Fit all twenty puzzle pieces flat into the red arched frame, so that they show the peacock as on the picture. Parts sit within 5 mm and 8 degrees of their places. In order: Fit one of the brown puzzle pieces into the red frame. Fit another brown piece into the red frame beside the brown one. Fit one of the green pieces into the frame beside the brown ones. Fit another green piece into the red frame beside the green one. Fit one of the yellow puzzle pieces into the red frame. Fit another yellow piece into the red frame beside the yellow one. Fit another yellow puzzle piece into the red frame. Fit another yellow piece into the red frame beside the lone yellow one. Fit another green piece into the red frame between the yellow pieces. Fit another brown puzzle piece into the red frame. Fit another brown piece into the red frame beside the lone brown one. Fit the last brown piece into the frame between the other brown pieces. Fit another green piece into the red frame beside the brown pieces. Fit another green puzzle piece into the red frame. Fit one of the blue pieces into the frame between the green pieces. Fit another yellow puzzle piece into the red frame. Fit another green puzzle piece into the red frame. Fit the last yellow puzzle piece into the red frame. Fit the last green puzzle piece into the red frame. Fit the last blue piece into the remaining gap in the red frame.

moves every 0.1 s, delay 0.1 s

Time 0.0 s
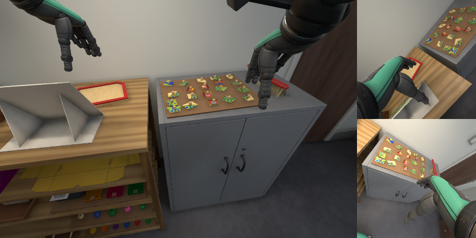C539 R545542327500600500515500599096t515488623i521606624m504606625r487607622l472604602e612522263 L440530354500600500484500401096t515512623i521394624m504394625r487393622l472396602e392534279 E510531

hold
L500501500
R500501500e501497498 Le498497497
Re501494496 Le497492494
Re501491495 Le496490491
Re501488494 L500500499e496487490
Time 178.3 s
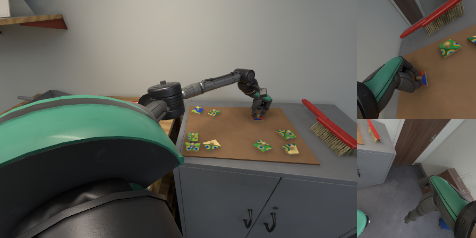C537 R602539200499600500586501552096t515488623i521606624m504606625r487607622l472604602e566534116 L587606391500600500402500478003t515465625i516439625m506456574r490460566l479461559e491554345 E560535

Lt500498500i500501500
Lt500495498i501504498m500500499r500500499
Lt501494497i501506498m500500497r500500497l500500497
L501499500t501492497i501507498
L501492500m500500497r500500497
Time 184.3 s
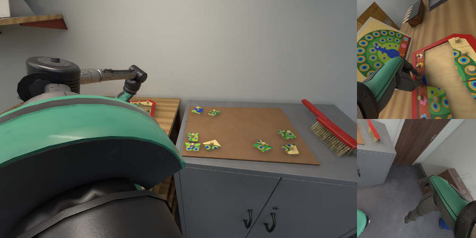C537 R603539200499600500586501552096t515488623i521606624m504606625r487607622l472604602e566534116 L430605401499600500594501535000t516464625i516441626m507456567r490458560l478459554e430530332 E560535

L499502499
L500502500
hold
L500501500
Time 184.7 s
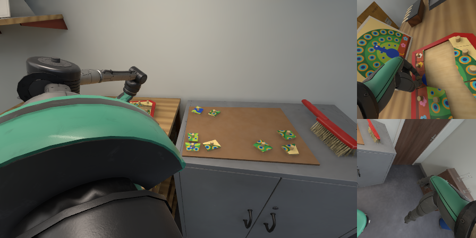C537 R603539200499600500586501552096t515488623i521606624m504606625r487607622l472604602e566534115 L430606401499600500594501535000t516464624i516441626m507456568r490458560l478460555e430530333 E560535

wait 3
Lt500497499i500503499
Lt499500500i500501500
Lt500501500i500499500
Lt500502500i500498500
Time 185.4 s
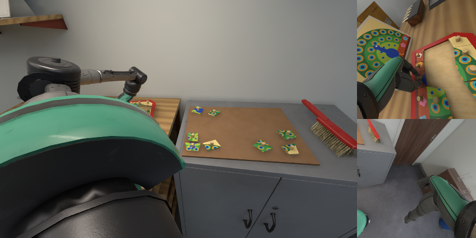C537 R603539200499600500586501552096t515488623i521606624m504606625r487607622l472604602e566534116 L430606401499600500594501535003t515466625i516440626m507456568r490458560l478460555e430531333 E560535

Lt500502500i500497500
Lt500503500i500497500
Lt500508500i499493500m500500502r500500502l500500502
Lr500502503l501501502
Lm500500502r500501504l501501503
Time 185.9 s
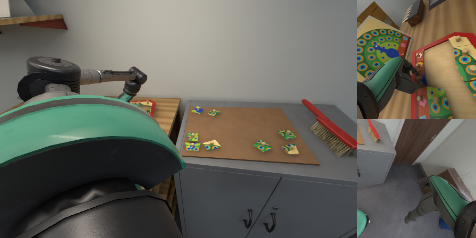C537 R603539200499600500586501552096t515488623i521606624m504606625r487607622l472604602e566534116 L430606401499600501594501535013t515472624i515433626m507456570r490459562l478461556e430531333 E560535

Lm500500502r500501503l500500502
Lm499500502l500500502
Lm499500502r500500502
Lm500500502
L500499500m500500502
L500497500
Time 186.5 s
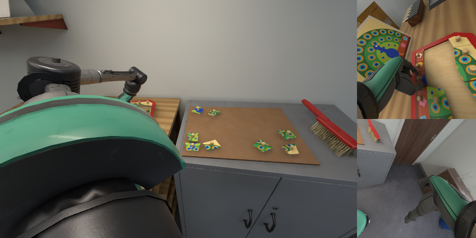C537 R603539200499600500586501552096t515488623i521606624m504606625r487607622l472604602e566534116 L430606401499600501594501535015t515474624i515432626m506456573r490460566l479461559e430530333 E560535

L500494500
L501483500
L503469502500501500500
L513466509500504500500
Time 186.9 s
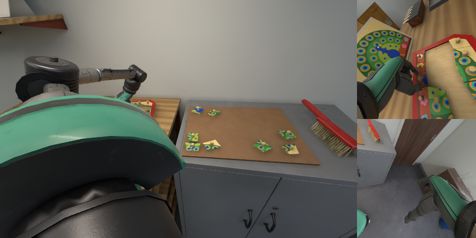C537 R603539200499600500586501552096t515488623i521606624m504606625r487607622l472604602e566534115 L430600401499600501594501535015t515474624i515432626m506456574r490460566l479461559e429529331 E560535

L529477519499507499500
L541489526499510499500
L547497529500512500500
L550500527500513500500
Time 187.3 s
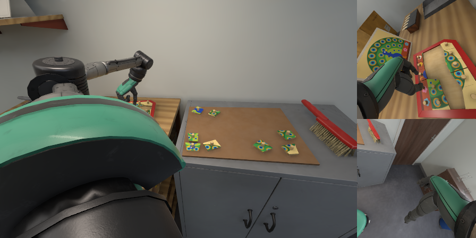C537 R603539200499600500586501552096t515488623i521606624m504606625r487607622l472604602e566534116 L443591410500600500597500523015t515474624i515432626m506456574r490460566l479461559e438534338 E560535

L551501524500513500500
L552501520501514500500
L554501516501514500500
L555501513501514500500
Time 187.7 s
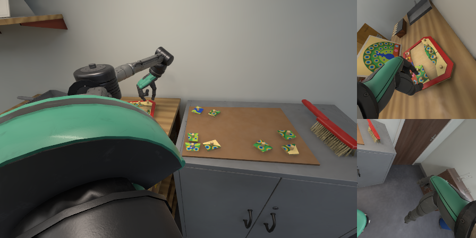C537 R603539200499600500586501552096t515488623i521606624m504606625r487607622l472604602e566534115 L465592420500600499600500503015t515474624i515432626m506456574r490460566l479461559e454541345 E560535

L555501509501514501500e533505508
L555500504501514500500
L555499500500514500500
L555500495500514500500
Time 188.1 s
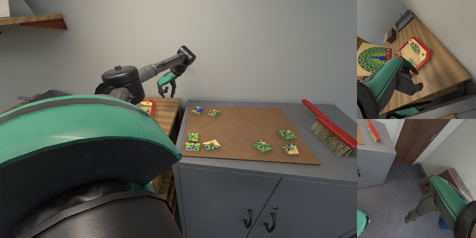C537 R602539200499600500586501552096t515488623i521606624m504606625r487607622l472604602e566534115 L489592423500600500598500482015t515474624i515432626m506456574r490460566l479461559e467543348 E560535

L554500491501514500500
L553500488501514500500
L553500484500513500500
L552500481500513500500
